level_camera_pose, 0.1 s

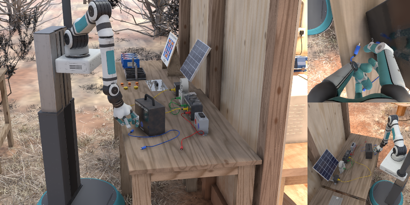R -137 854 2020, 37 91 18, 68 -13 -72, 47, tips 0 32 91, 32 -11 147, 21 29 148, -16 22 108, 18 6 106. Base. Camera 897, 0 33 94, 100 1 0
R466713755537591518568487428047t500500500i500500500m500500500r500500500l500500500 B500500500

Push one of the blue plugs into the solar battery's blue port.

R465711753536592513571483431044t500496510i501500500m499499498l505502485
